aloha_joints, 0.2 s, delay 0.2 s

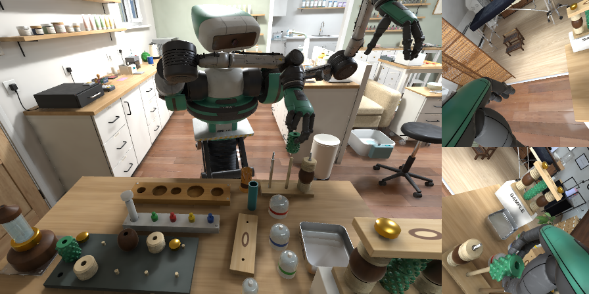R joints 125 -5 -92 92 79 -93 88, 412 156 219, 4 -15 -99, 100 8 2, 32, tips 15 23 124, 24 70 125, 6 72 125, -11 42 56, -22 42 51. L joints 161 84 -93 102 88 -116 30, 342 449 431, 0 0 -100, -95 -30 0, 96, tips 15 12 123, 21 -106 124, 4 -106 125, -13 -107 122, -28 -104 102. Torso joints 237. Base. Camera 949 -157 530, -85 13 -51, 17 99 -2
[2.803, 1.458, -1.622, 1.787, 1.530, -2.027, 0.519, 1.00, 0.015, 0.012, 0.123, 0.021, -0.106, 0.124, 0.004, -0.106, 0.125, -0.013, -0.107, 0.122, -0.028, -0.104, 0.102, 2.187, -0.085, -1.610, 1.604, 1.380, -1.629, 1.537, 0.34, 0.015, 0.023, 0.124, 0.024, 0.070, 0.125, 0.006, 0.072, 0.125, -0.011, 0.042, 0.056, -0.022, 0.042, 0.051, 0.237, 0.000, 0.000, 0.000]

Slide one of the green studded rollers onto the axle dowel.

[2.803, 1.459, -1.622, 1.788, 1.531, -2.027, 0.520, 1.00, 0.015, 0.012, 0.123, 0.021, -0.106, 0.124, 0.004, -0.106, 0.125, -0.013, -0.107, 0.122, -0.028, -0.104, 0.102, 2.165, -0.089, -1.636, 1.622, 1.350, -1.608, 1.568, 0.18, 0.018, 0.049, 0.117, 0.022, 0.057, 0.122, 0.005, 0.059, 0.121, -0.010, 0.042, 0.056, -0.022, 0.042, 0.051, 0.237, 0.000, 0.000, 0.000]
